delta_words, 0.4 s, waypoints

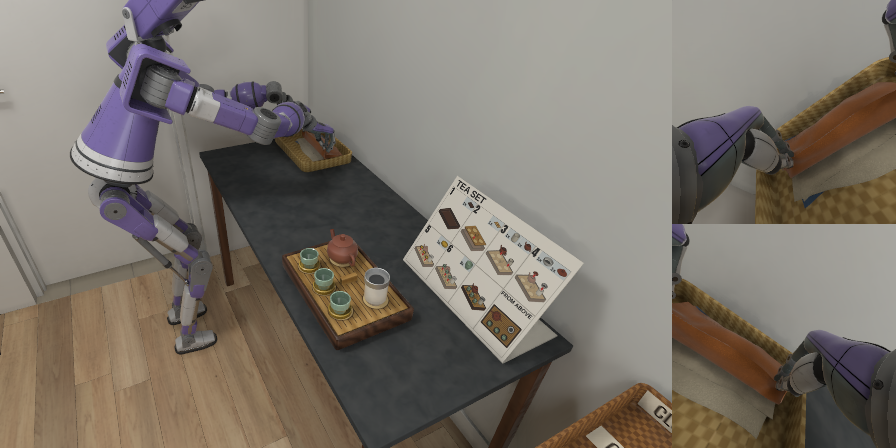R -18 810 1662, 14 99 7, 88 -15 46, 0, tips 15 44 124, 22 52 126, 2 49 125, -13 47 121. L -112 808 1847, 13 99 7, -88 15 -46, 0, tips 16 -42 125, 22 -52 126, 3 -46 123, -12 -47 122. Base. Camera 1636, 2 59 81, 100 -3 0

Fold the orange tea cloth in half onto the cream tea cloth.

R left 11 down 11 near 5 tipnear 1 tipleft 2t506542474i496472486m503487493r500500500 L left 10 down 10 near 4 tipnear 1 tipleft 2t506458474i497528485m502507495r500500500 B500500500
